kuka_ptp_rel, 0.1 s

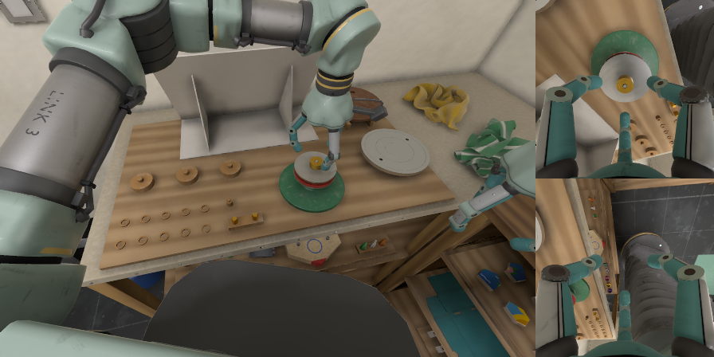R joints 104 66 -77 134 -115 131 37, 326 -296 1041, 0 1 -100, -97 23 0, 72, tips 0 -43 146, 38 22 146, -38 22 146. L joints 110 4 -104 82 -98 97 -115, 495 -49 995, 0 0 -100, -94 -35 0, 72, tips 0 44 146, 38 -22 147, -38 -22 146. Torso joints 327. Base. Head 8 50. Camera 102 8 1357, 63 9 -77, 14 -99 0

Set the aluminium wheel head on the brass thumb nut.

R: PTP_REL {A1 0.35, A2 0.04, A3 -0.45, A4 -0.06, A5 0.16, A6 -0.25, A7 -4.33}
R: GRIP(71.9)
L: PTP_REL {A1 -0.05, A2 -0.04, A3 0.28, A4 -0.09, A5 -0.23, A6 0.42, A7 8.60}
L: GRIP(72.0)
